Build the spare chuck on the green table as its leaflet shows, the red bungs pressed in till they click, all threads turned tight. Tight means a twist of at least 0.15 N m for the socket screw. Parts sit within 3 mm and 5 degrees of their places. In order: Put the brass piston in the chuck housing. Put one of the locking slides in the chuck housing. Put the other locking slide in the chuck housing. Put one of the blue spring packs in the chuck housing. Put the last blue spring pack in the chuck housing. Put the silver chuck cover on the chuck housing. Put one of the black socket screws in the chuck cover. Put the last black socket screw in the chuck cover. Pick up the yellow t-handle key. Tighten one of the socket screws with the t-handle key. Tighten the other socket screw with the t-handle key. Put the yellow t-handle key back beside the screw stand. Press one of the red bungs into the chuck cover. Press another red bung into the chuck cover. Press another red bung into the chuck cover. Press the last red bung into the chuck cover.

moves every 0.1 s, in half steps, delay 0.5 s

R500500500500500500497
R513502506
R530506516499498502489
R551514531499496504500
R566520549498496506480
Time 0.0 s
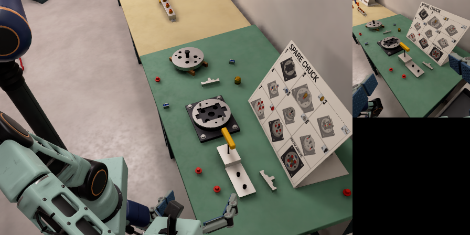C548 R490673339533546582594475476138e404609335

R571524565496496505500
R570526575496498505481
R562528581497500503500e533506494
R554528587497500503490e532504500
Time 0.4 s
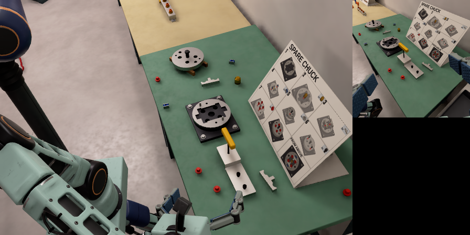C548 R494674341531547582595476477138e405609333

R544526590496502505500e532498511
R539528593496502505489e531496514
R536528596497504503500e530496516
R532528597496506505489e529498520
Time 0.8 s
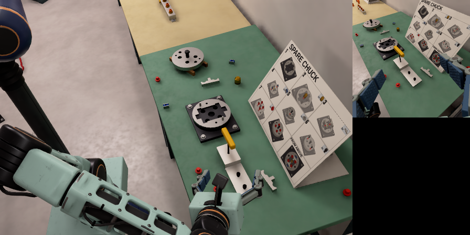C548 R509680356526550583596480481110e414612328

R527528599496506505500
R521528597496506505489
R518526599496506505500
R517528602496506505489
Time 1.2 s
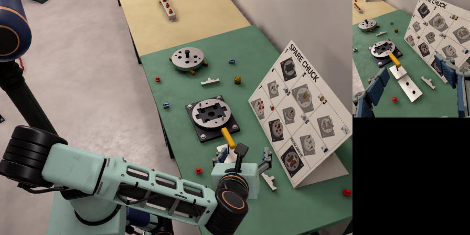C548 R519686377524553582597484482093e422612329

R514528599497508503500
R511526600497510503489
R509526600496510505500e536504524
R508526599496510505500e542506526
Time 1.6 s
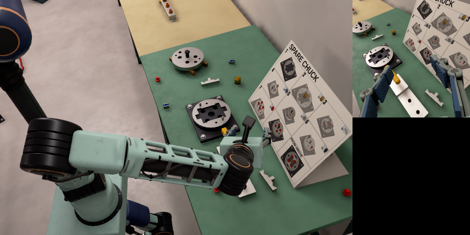C548 R524692398524556579597488479077e429612333

R507528601496510505500e543506535
R505526601496510505500
R504528604496512505500
R502526602495512503500
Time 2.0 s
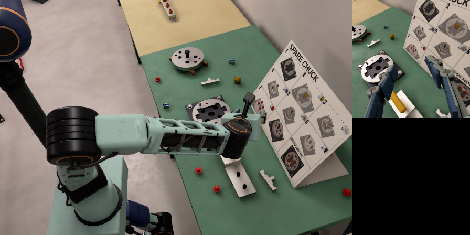C548 R527698418526558577596490475062e437613338

R499526599495512503500
R499528599496512505500
R498530602496514505500
R498528602497514503500
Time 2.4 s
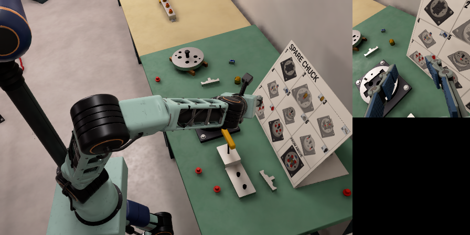C548 R529704443528562573595494468060e447614346

R496528602497514503500
R496530596494514504500
R494532595494514504500
R493536599496514505500
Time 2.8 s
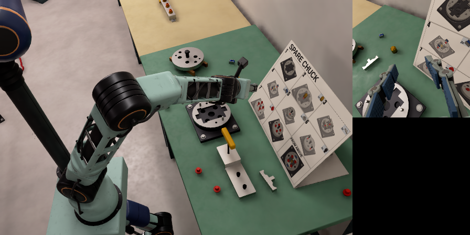C548 R528711466532566568592497460060e455616361

R495540593497514503500
R494546589497514503500
R493548572497512503500
R496544543497510501500
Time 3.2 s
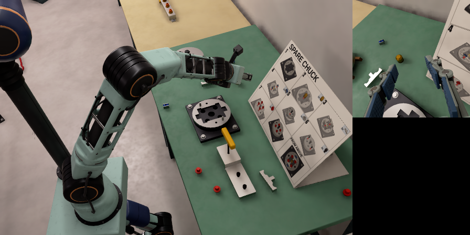C548 R528718487536569563588499452060e456618385

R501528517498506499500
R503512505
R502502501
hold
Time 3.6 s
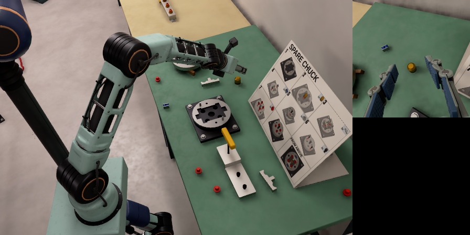C548 R526727507539572557583501444060e450626411

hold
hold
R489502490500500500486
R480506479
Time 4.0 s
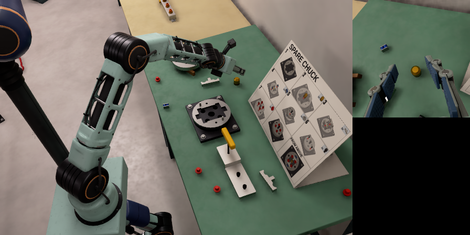C548 R526732511540573555581500441060e448631420

R475516473
R473532472
R481544481
R489550488
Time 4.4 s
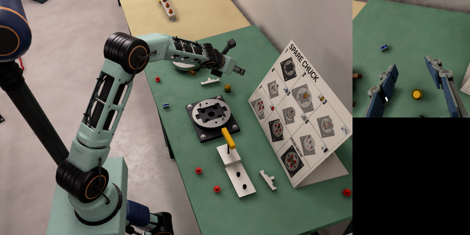C548 R526732511541573555581500441060e448631420

R496546494499500502500
R498532499
R499516502
hold
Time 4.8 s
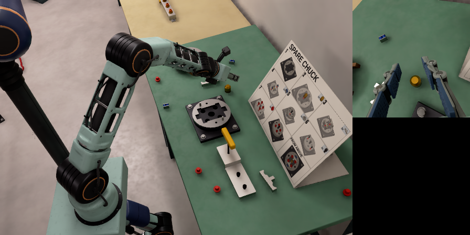C548 R520737505541573555581500441046e451629415

hold
hold
R493498496
R488498492
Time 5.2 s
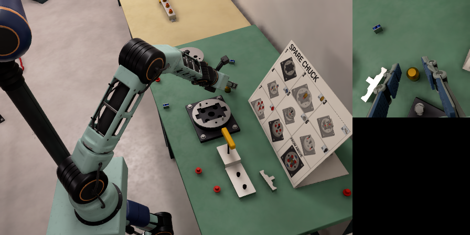C548 R519746505540573555581500441046e458633412

R492498493
hold
hold
hold
R500500500500500500460
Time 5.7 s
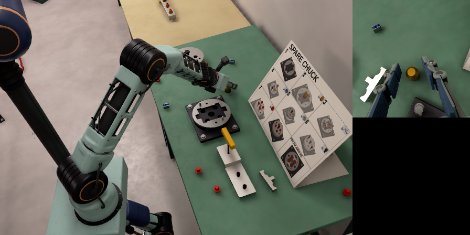C548 R519746504540573555581500441046e459633412

R500500500500500500460
R500500500500500500460
R500500500500500500465
hold
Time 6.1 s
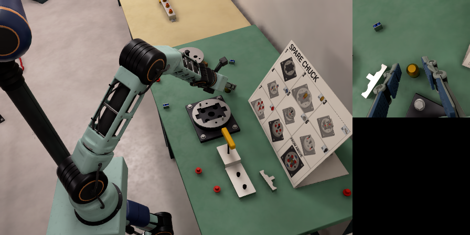C548 R517746503540573555581500441046e459632411

hold
hold
hold
R498484499
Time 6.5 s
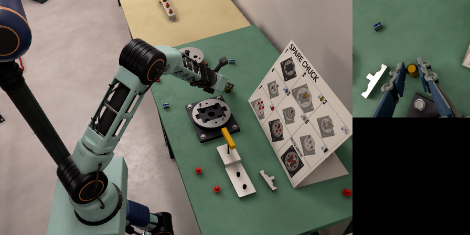C548 R518746503540573555581500441025e459632411

R496466492
R485456470
R469454446
R459460426e476448431
R455468414
R452476409
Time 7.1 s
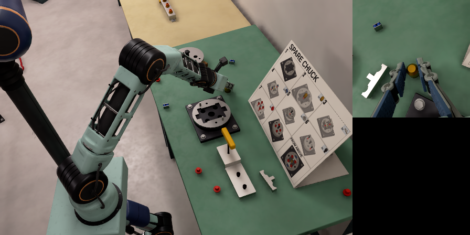C548 R517745503540573555581500441024e458631411

R452482409
R455494418
R462508431
R476520456
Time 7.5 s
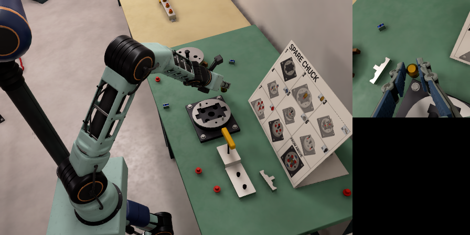C548 R512736493541573555580500441024e453622400

R490526480
R498520493
hold
hold
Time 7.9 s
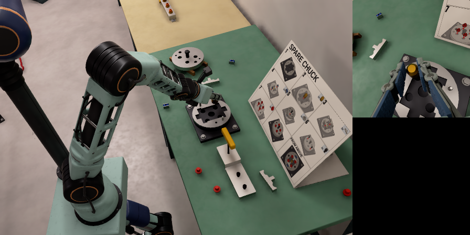C548 R501731473541573555580500441024e448614383

hold
hold
R499502497
R499506496
